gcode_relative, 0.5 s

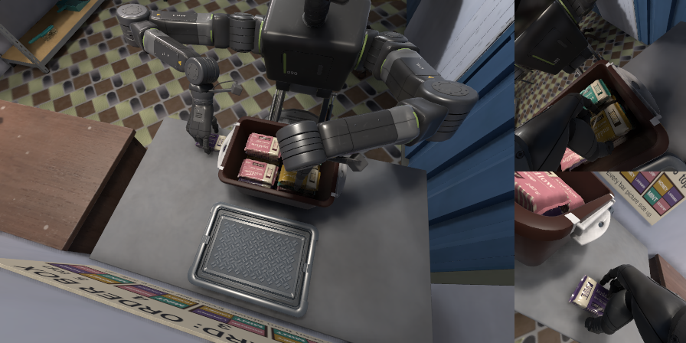R 426 -245 21, -6 0 -100, 100 0 -6, 45, tips 15 6 125, 16 89 125, 6 43 74, -10 40 66, -21 39 60. L 524 57 122, 26 0 -97, 97 1 26, 34, tips 16 -14 124, 15 -81 126, 6 -45 62, -10 -43 56, -22 -41 51. Base. Camera 782 39 666, -40 -15 -90, -27 96 -4

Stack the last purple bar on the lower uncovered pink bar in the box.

T1 G91 G1 X0.6 Y0.0 Z-1.2 A0.0 B0.0 C0.0 S28.4
T1 M100 (thumb) -0.1 11.8 0.0
T1 M100 (index) 0.0 -12.9 0.0
T2 G91 G1 X0.4 Y0.2 Z0.7 A0.0 B0.0 C0.0 S33.3
T2 M100 (thumb) -1.3 27.2 5.0
T2 M100 (index) -2.4 -27.2 5.0
